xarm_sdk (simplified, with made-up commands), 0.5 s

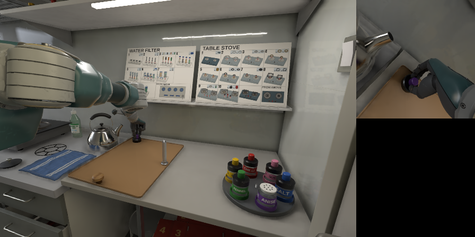R 735 65 902, 0 0 -100, 100 8 0, 19, tips 15 27 124, 24 61 126, 6 61 126, -10 40 66, -21 39 60. Base. Camera -174 -502 1303, 92 29 -27, 31 -95 0
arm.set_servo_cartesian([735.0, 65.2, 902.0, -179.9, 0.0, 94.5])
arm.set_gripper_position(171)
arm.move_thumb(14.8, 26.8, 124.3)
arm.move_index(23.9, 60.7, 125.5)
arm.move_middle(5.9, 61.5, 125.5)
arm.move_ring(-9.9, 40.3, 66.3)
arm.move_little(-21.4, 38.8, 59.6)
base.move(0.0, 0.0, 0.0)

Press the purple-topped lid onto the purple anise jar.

arm.set_servo_cartesian([716.9, 30.4, 935.8, -179.8, 0.0, 91.2])
arm.set_gripper_position(17)
arm.move_thumb(16.2, 43.6, 120.2)
arm.move_index(22.8, 55.2, 123.5)
arm.move_middle(6.0, 52.3, 122.0)
arm.move_ring(-9.9, 40.3, 60.6)
arm.move_little(-20.4, 40.4, 54.9)
base.move(-0.1, -0.1, 0.0)
